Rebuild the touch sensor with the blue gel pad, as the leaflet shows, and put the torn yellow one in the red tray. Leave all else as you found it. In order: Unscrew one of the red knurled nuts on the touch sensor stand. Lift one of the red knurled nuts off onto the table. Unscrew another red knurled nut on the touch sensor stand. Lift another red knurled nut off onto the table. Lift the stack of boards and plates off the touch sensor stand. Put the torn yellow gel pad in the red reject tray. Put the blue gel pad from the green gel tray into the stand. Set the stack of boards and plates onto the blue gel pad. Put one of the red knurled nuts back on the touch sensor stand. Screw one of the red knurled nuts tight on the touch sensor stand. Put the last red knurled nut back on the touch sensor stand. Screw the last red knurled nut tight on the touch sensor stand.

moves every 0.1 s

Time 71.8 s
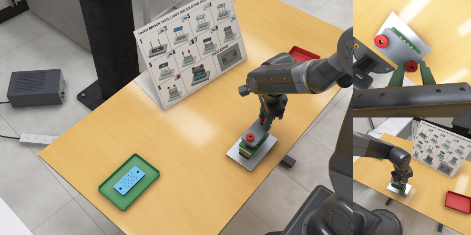C554 R572747427499600500500500600032e590617372

R500499499500554499500
R500500499501534500500
hold
hold
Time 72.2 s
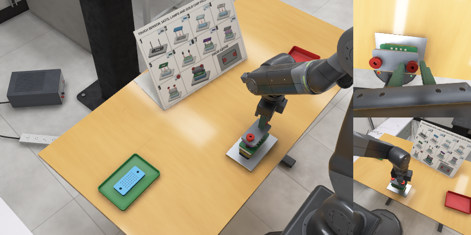C554 R572747427500600500550500586032e590616371

R500499500500500500500
hold
R501500499500500500488
R501500499
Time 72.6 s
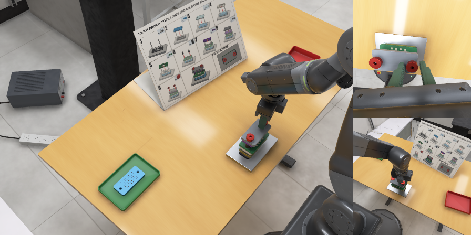C554 R572747427500600500550500586032e590616371

hold
hold
hold
hold
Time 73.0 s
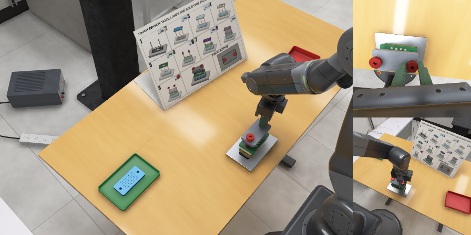C554 R572747427500600500550500586024e590616371

R500499500500496500500
R500499500500475500495
R500499500500453500500
R500499500500443500500
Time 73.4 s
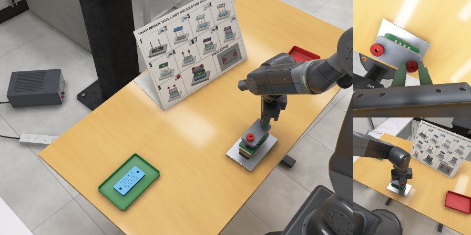C554 R572747427500600500504500600024e590616371

R500499499500442500500
R500499499500442500500
R500499499499442500500
R500499499499442500500
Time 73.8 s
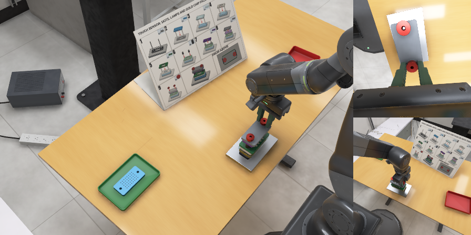C554 R572747427500600500424500565024e590616371

R500499499500442501500
R500499499500442501500
R500499499500442500500
R500499499500442500500
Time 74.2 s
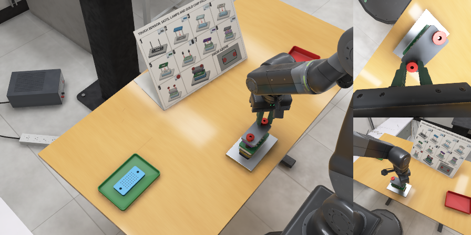C554 R572747427500600500402500482024e590616371

R501499499500442500500
R501499499500442500500
R501499499500442500500
R501499499500441500500
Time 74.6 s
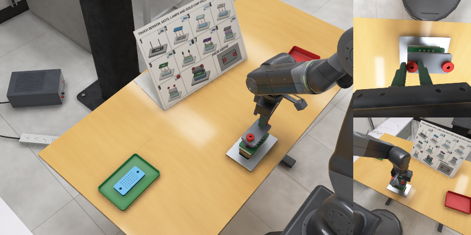C554 R572747427500600500453500412024e590616371

R501499499500441500500
R501499499500442500500
R501499499500442500500
R501499499500442500500
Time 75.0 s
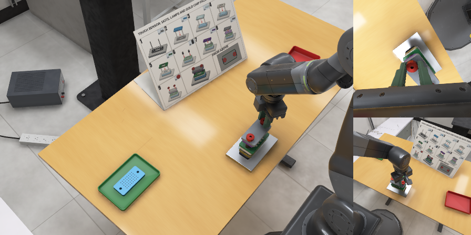C554 R572747427500600500540500408024e590616371

R501499500500442500500
R501499500500442500500
R501499500500442500500
R501499500500442500500
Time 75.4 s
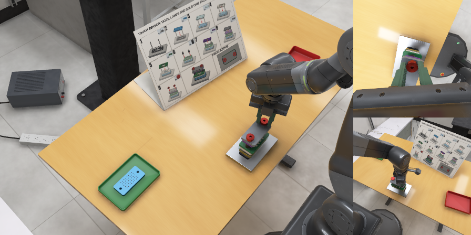C554 R572747427500600500596500473024e590616371

R501499500500446500500
R500499500500466500500
hold
hold
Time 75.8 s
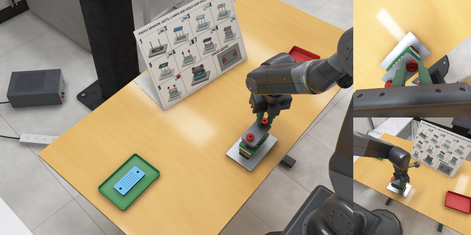C554 R572747427500600500599500514024e590616371

hold
R500499500500500500510
R500499500500500500508
hold
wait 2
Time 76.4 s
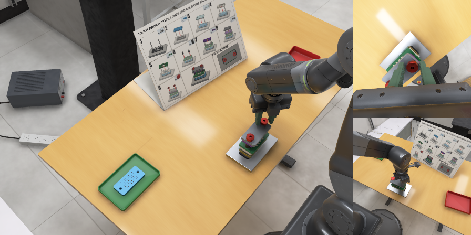C554 R572747427500600500599500514032e590616371

R501500499
R501500499500513500500
R500500499501537500500
R500500499501553500500
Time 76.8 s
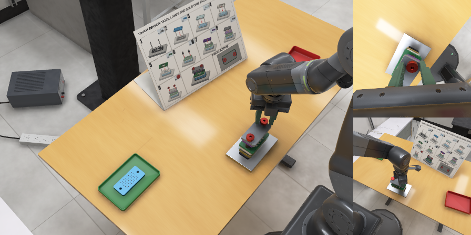C554 R572747427500600500597500477032e590616371

R500499499500558500500
R501499500500558500500
R501500500500558500500
R500500499500558500500
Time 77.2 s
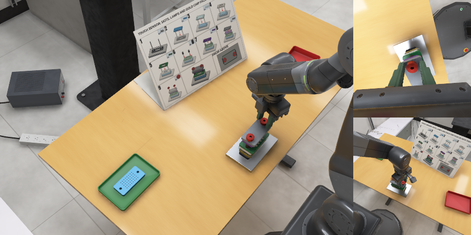C554 R572747427500600500543500410032e590616371

R500499499500558500500
R500499499500558500500
R500500499500558499500
R500500499500558499500
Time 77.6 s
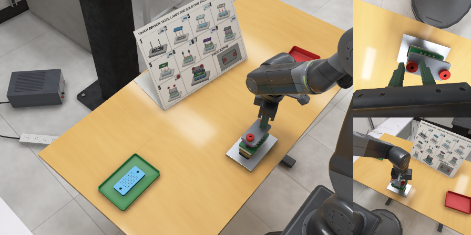C554 R572747427500600500456500410032e590616371

R500500500500558500500
R501499500500558500500
R500499499500558500500
R500500499500558500500
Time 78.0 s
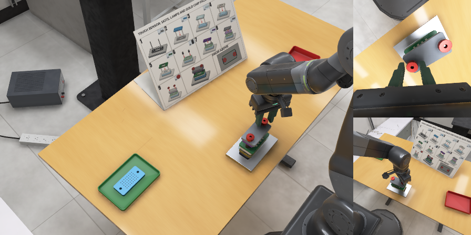C554 R572747427500600500402500478032e590616371

R500500499500558500500
R500499500500558500500
R500499499500558500500
R501500499500558500500
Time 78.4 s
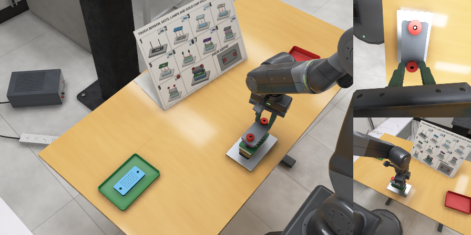C554 R572747427500600499415500553032e590616371

R500500499501558500500
R500500500501558499500
R500499499500558500500
R500499499500558500500
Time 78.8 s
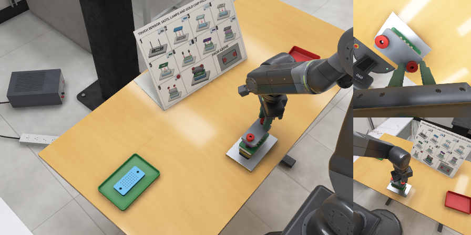C554 R572747427500600500500500600032e590616371

R501500499500558500500
R500500500500545500500
R500499500500521500500
R500499499500505500500
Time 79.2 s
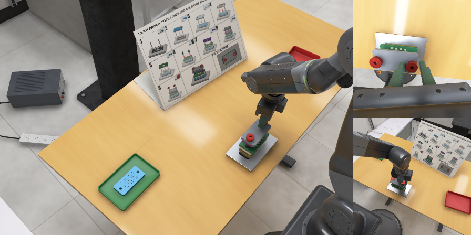C554 R572747427500600500550501586032e590616371

hold
hold
R500500500500500500489
hold
hold
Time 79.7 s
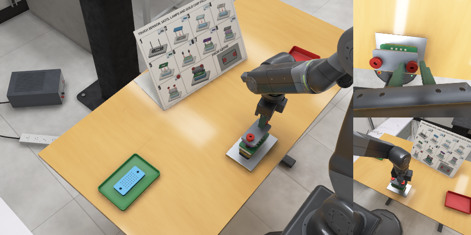C554 R572747427500600499550501586032e590616371

hold
hold
hold
R501499499501486500500
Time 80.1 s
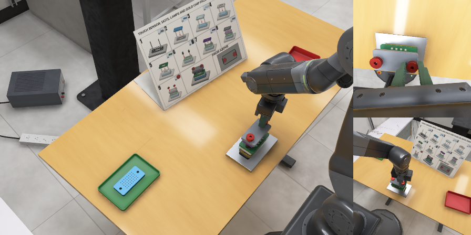C554 R572747427500600500548501588024e590616371

R501499499501462500495
R501499499500447500500
R501499499500443500500
R501499499500442500500
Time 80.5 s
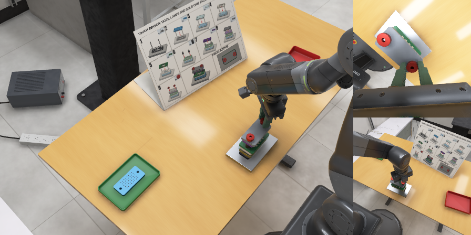C554 R572747427500600500471500596024e590616371

R501499500500442500500
R501499500500442500500
R501499500500442500500
R501499500500442500500
